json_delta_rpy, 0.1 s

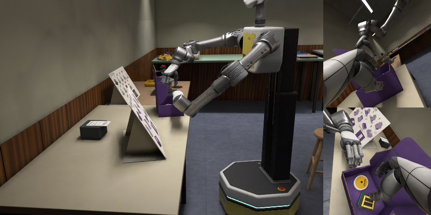R 630 -14 956, -5 -3 -100, 80 59 -6, 56, tips 13 15 134, 25 86 135, 7 87 135, -11 87 131. L 601 115 876, 0 -72 -69, 0 69 -72, 40, tips 14 -23 134, 25 -79 135, 7 -79 136, -11 -79 131. Base. Camera 846 1962 1385, -7 -96 -28, -100 8 -3

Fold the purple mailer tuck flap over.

{"right": {"position": {"x": 3.2, "y": 6.8, "z": 23.1}, "rotation": {"roll": -0.1, "pitch": -0.2, "yaw": -3.2}}}
